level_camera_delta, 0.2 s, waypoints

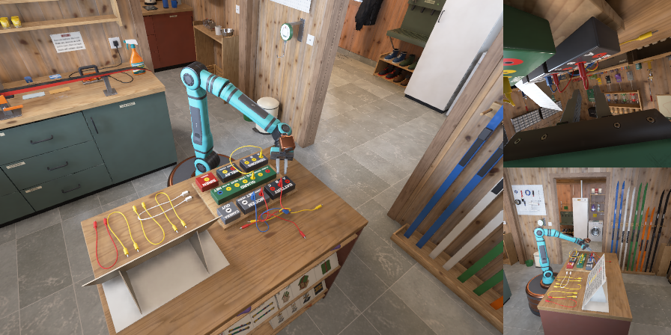R 181 864 930, -4 33 -94, 100 0 -4, 24. Base. Camera 979, 3 67 74, 100 -4 0

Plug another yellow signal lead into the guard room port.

R528432487538472504509 B500500500
